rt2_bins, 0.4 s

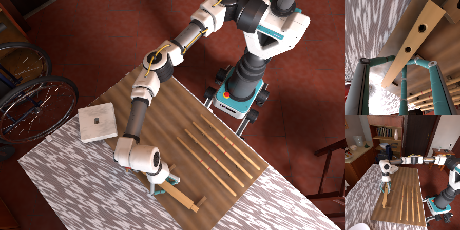R 791 -48 34, 3 28 -96, -99 10 0, 23, tips 0 -30 199, 8 10 196, -5 10 196. Base. Camera 875 24 1083, -31 -19 -93, -53 85 0

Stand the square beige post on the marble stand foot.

0 128 128 128 128 128 128 204 128 139 122 122 120 123 133 119 123 128 128 128
